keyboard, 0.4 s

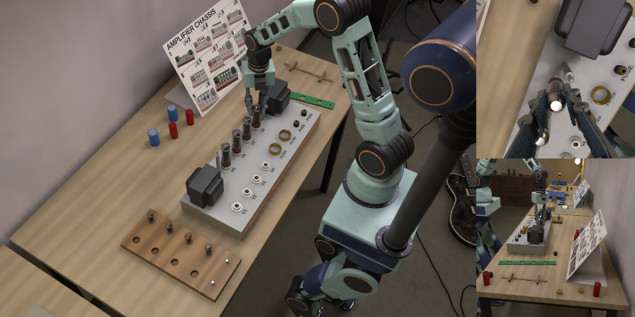R 57 1062 1039, 0 100 -1, 99 0 12, 27. Base. Camera 2040, 0 79 62, 100 0 0

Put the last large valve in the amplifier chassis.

> r7 x8
